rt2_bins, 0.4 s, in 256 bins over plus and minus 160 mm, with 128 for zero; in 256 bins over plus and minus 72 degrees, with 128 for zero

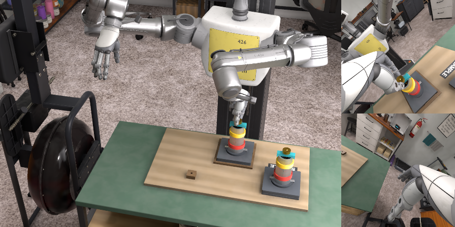R 594 -320 1121, 0 0 -100, 100 0 0, 104, tips 9 -10 133, 25 112 135, 7 113 135, -11 113 131. L 592 170 1029, -1 -2 -100, 100 -4 -1, 11, tips 15 -31 134, 17 -66 135, 7 -49 68, -11 -47 60. Base. Camera 1946 520 2029, -75 -33 -58, -40 92 -1

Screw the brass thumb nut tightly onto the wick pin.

0 128 128 128 128 128 128 0 128 128 128 128 128 128 128 128 128 128 128 128 128 129 128 128 128 130 225 128 136 130 127 120 130 128 128 128 128 128 128 128 128 128
